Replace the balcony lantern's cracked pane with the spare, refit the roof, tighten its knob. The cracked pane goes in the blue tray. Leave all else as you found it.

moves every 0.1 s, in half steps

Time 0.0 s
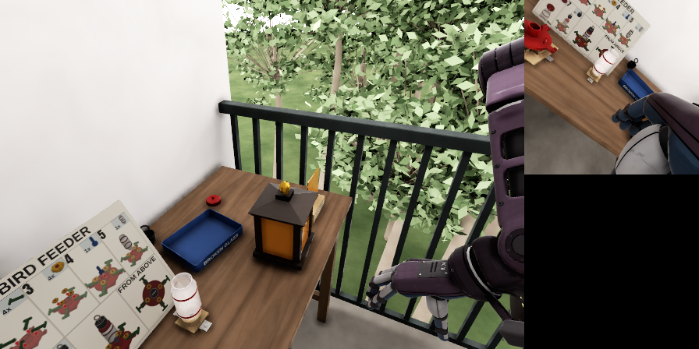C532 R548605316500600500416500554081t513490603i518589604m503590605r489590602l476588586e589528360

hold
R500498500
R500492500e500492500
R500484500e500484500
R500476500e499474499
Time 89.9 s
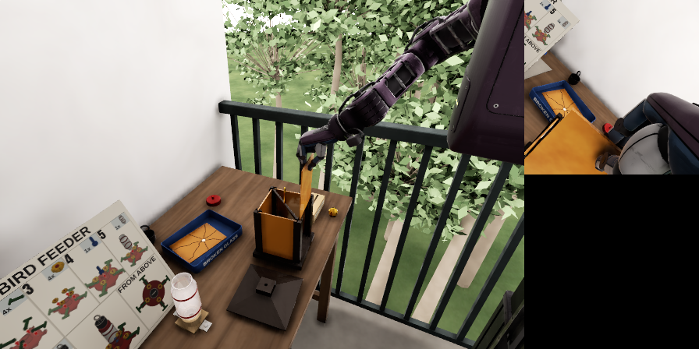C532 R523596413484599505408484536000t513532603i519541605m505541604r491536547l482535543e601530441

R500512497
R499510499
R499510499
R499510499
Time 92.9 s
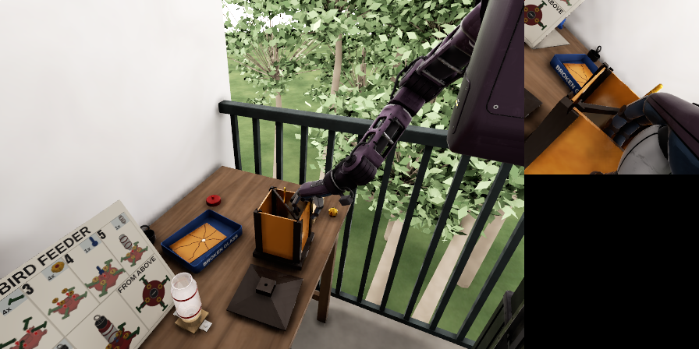C532 R523634413484599505408484536041t512511604i521565605m505563605r492534550l482533545e593550432

Rt500492500i499511500r500500502l500500502
Ri500502500r500500502l500501503
hold
Ri500502501l500500501
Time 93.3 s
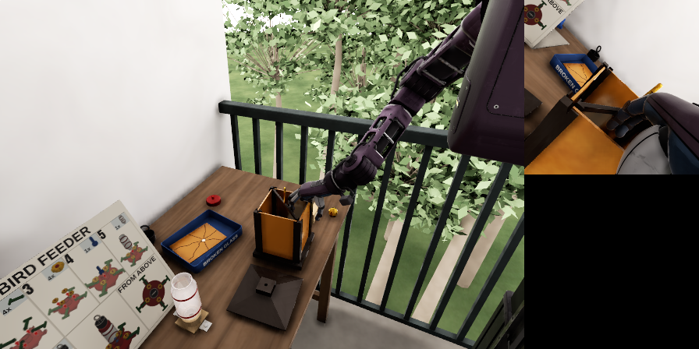C532 R523634413484599505408484536060t512503604i520575605m505576605r492534553l482534548e593550432

Rr500500502l500500501
hold
R499484499r500500502
R497456497
R486438483500500497500i501501499
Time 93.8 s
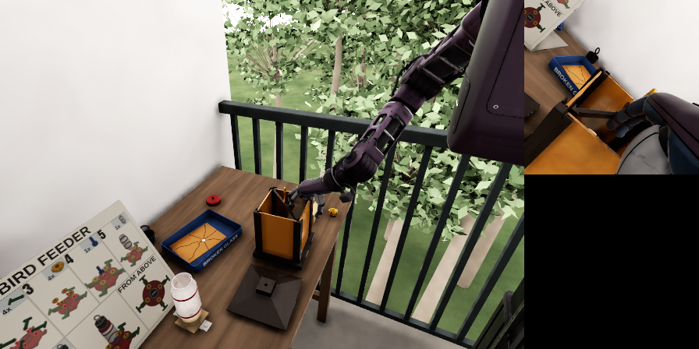C532 R523630413484599505408484536060t512503604i519576606m505576605r492534555l481534549e594548433

R468440456497500494500
R449458430497500491500e441504495
R436478414498500489500i500499500e420520479
R435496410498500489500e412530464
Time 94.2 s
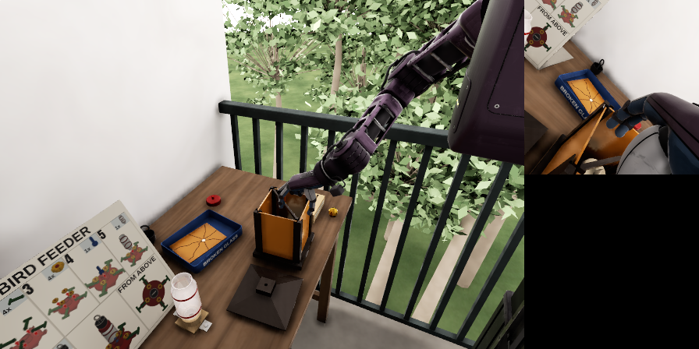C532 R514621401489599503407489536061t512503604i520577605m505576605r492534555l481534549e584548433

R434504409496500490500e412534456
R438514410496500490500e414536446
R441530416497500491500e422536436
R447552426497500491500e434538430
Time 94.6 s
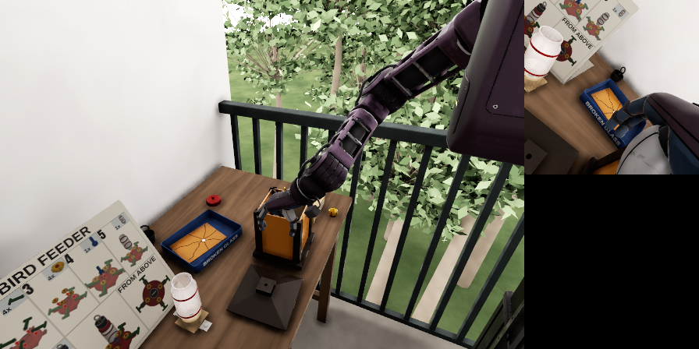C532 R502624383497600501407497537060t512503604i520576605m505576605r492534555l481534549e567555422

R458576441e453542426
R474594461499502496500e473542430
R488602481e485540434
R496596493500500500500e494536440
